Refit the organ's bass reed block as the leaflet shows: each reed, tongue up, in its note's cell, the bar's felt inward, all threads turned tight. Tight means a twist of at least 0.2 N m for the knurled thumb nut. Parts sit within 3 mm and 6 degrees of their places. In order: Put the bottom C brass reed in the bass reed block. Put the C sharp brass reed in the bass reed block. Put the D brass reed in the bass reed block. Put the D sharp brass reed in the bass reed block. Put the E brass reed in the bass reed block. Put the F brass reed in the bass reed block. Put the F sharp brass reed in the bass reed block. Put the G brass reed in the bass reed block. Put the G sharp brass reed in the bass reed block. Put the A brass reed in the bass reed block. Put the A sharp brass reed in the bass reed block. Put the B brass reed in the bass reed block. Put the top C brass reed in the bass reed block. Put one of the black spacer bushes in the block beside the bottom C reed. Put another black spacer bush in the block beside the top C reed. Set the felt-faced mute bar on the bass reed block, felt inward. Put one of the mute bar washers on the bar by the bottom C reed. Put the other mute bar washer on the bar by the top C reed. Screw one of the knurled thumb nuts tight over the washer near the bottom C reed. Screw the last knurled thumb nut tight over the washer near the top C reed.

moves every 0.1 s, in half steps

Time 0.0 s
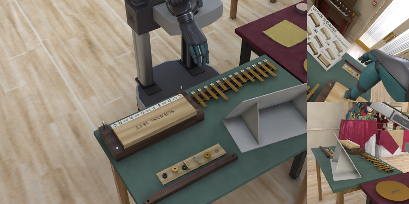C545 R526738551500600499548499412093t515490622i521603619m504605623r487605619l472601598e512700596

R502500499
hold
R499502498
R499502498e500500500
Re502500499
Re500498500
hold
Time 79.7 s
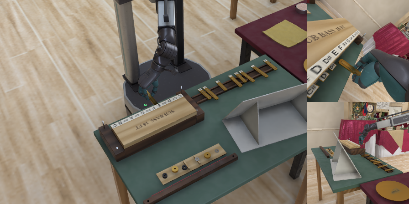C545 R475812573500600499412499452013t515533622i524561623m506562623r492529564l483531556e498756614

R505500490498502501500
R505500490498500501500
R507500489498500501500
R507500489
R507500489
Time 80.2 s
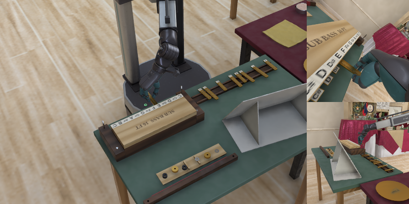C545 R476812570499600498412498452013t515533622i524561623m506562623r492529564l483531556e499756612

R505500490
R505500490
R507500491
R507500491t501513496i499492498l501500501
R507500489
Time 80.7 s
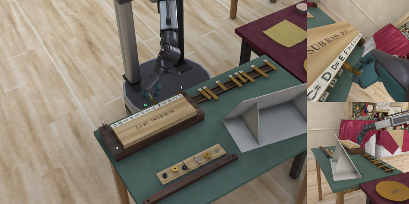C545 R477812568499600498412498452013t515533622i524561622m506561623r492529564l483531556e500756610

R507500489
R507500489
R505500490
R505500492
R507500491
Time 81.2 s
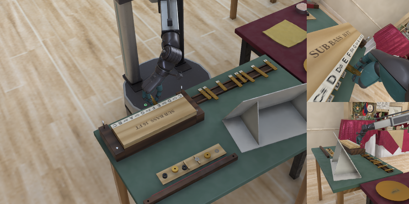C545 R479812565499600498412498452013t515533622i524561622m506561623r492529564l483531556e502756607

R507500489
R505500490
R503500492
hold
hold
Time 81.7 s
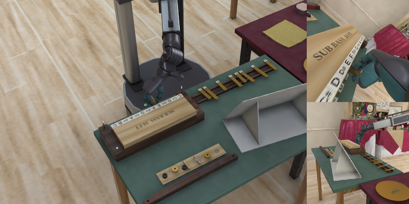C545 R480812563499600498412498452013t515533622i524561622m506561623r492529564l483531556e502757605

R502500499
hold
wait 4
R502500499t500507498i499496499m500497499
Rt499500500i500499500m500501500r500500501l501500500
Rt500499500i500501500r500499500l501500500
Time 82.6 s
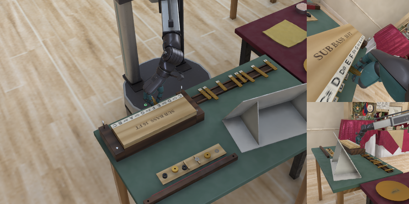C545 R480812563499600497412498452015t515532622i524562623m506562623r492529564l483531556e503757605

Rr500500499l499500500
Rt500499500i500501500m500501500r500500499l499500500
Rt500499500i500501500
Rt500496500i500504500m500504500l501500500
hold
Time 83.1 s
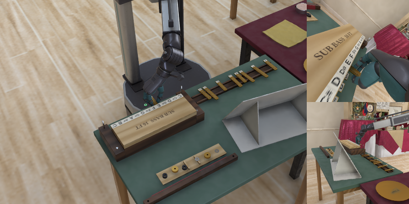C545 R480812563499600497412498452019t515530622i524564623m506564623r493529564l483531556e503757605

R500500500m500503500r499501504l500500505
Rm500502500r499501506l500500508
Ri500501500l499501510
Rr500500506l500500505
R498500505r500500505l500500506
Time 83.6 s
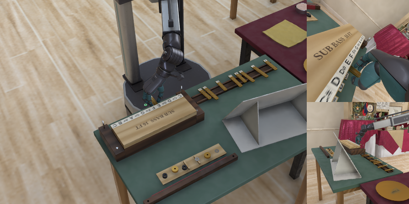C545 R480812563499600497412498452026t515527622i524567623m506568623r492530572l482531565e503757605

R490500519r500500505
R479500536r499501503l500501504
R471500552r499501502
R466502551502504499500l500501502
R464502535502510499500r500501501
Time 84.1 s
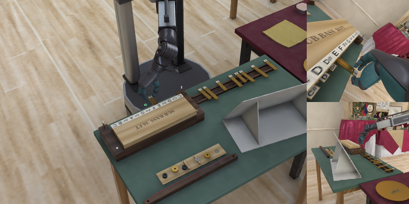C545 R474812574499600498412498453026t515527622i524568623m506568623r491531577l482532569e497756615

R468500512502514499500
R479500495502514499500
R491500482502510499500
R503500475
R515500471
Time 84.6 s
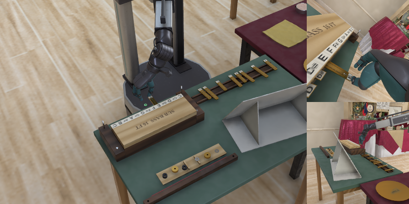C545 R469812573500600499408500462026t514527622i524568623m506568623r491532578l482532570e495756611

R520500467
R523498464
R525498458t502500499
R523498459500502500500
R516498468t501500500
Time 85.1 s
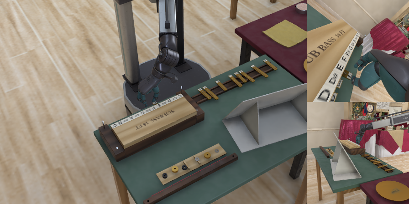C545 R475812563500600499407500462025t515527622i524568623m506568623r491532578l482532570e499756601

R513500478
R511500485
R507500489
hold
hold
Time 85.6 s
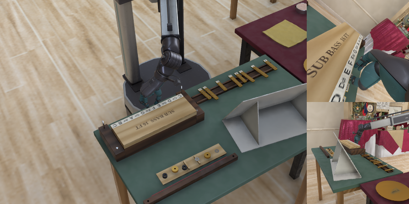C545 R477812559500600499407500462026t514527622i524568623m506568623r491532578l482532570e501756598

hold
R493494511t501503500i500498500m500497500
R488486524t501504499i499500500m500498499r500500499
R488476526t501508498i499497500m500496499r500499497l501500499
R496470523t501513496i499495499m500494498r500499496l502499496
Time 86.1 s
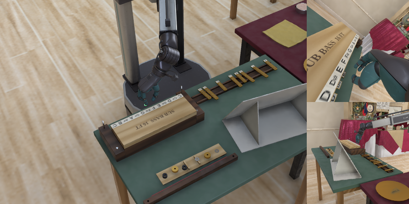C545 R475809563500600499407500462020t516531621i523567623m506565622r491531578l482532570e499753602

R509476522t499499501i501499500m500500501r500500501l500501501
R523484526t500499500i501500500m500500501r500500501l500501502
R543490535501498502500t499493502m500503501
R561492543
R577496550502496499500
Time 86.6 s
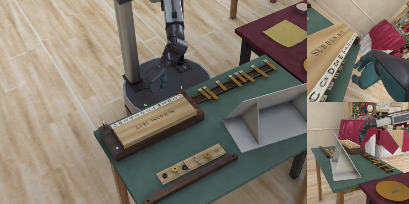C545 R485804573499600499408499461018t515531621i524565623m506565623r491531578l482532570e507749611

R585500555502494499500
R590502556
R592502555500496500500
R593504554502494499500
R594506556502494499500
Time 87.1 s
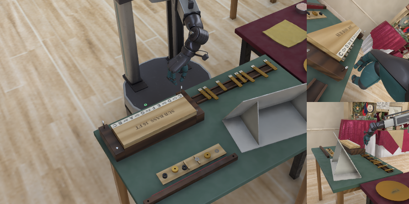C545 R510805589499600499410499456019t515531622i524565623m506565623r491531578l482532570e526749627

R593508554501494497500
R593508552
R595508552502496499500
R595508554502494499500
R595508552502494499500
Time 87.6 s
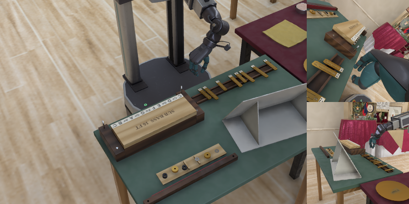C545 R533806603499600499412499453019t515531622i524565623m506565623r491531578l482532570e546750641

R595508552502494499500
R596510549
R597512547503496497500
R597514542503494497500
R597514542502494499500
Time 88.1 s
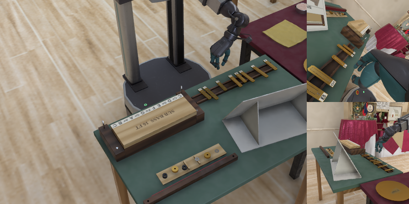C545 R562809618499600499415499448019t515531622i524565623m506565623r491531578l482532570e567752653

R599514541502494499500
R599514541502494499500
R599512541
R597510540501496497500
R589510537501496497500
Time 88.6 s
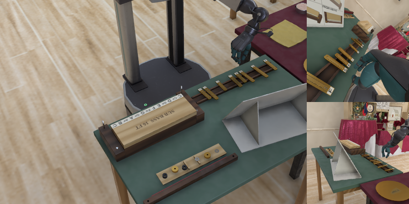C545 R588812630499600499417499444019t515531622i524565623m506565623r491531578l482532570e589756663

R577512533502496499500
R555510522
R535506512
R517502504
R506500500
